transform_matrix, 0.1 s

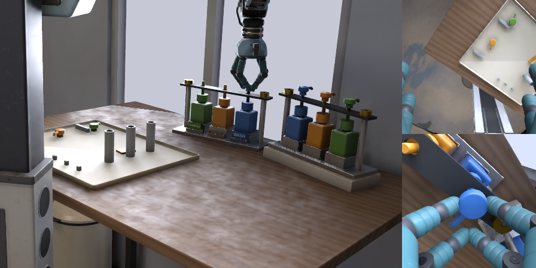R 498 -481 176, 0 -3 -100, 26 -96 3, 20, tips 19 -14 129, 19 22 130, -19 4 130, -19 -6 130. L 472 144 453, 0 0 -100, 0 -100 0, 112, tips 19 66 131, 19 -66 131, -19 -66 131, -19 66 131. Base. Camera -1075 -463 478, 96 7 -28, 9 -99 6
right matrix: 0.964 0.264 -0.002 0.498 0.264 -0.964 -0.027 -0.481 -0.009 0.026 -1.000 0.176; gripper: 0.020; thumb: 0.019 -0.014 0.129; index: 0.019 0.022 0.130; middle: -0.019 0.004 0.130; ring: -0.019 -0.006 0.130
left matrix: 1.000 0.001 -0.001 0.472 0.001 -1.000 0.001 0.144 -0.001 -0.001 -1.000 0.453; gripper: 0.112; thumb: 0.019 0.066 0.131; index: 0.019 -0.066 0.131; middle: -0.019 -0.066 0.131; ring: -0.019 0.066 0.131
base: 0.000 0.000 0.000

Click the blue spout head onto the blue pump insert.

right matrix: 0.965 0.264 -0.002 0.499 0.264 -0.964 -0.027 -0.481 -0.009 0.026 -1.000 0.179; gripper: 0.005; thumb: 0.019 0.010 0.117; index: 0.019 -0.019 0.107; middle: -0.019 -0.032 0.101; ring: -0.019 0.030 0.102
left matrix: 1.000 0.001 -0.003 0.472 0.001 -1.000 0.000 0.144 -0.003 0.000 -1.000 0.452
